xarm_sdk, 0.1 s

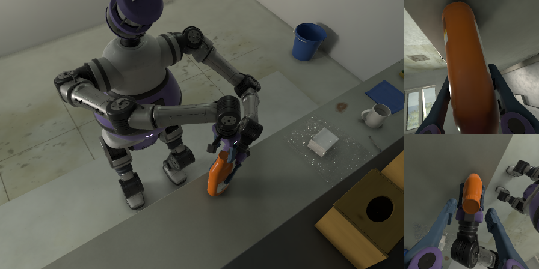R 561 71 277, 3 2 -100, -99 -10 -3, 58. L 563 71 115, 19 -74 -64, 97 25 0, 60. Camera 969 -339 1168, -46 35 -81, 56 83 4
right.set_servo_cartesian([560.8, 70.8, 276.9, -178.1, 0.9, -84.3])
right.set_gripper_position(491)
left.set_servo_cartesian([563.1, 70.7, 115.5, -179.7, 50.0, 105.0])
left.set_gripper_position(513)

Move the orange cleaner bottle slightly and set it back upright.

right.set_servo_cartesian([555.1, 63.3, 299.8, -173.6, 2.9, -79.1])
left.set_servo_cartesian([563.4, 71.7, 119.5, -179.8, 49.9, 104.8])
left.set_gripper_position(431)
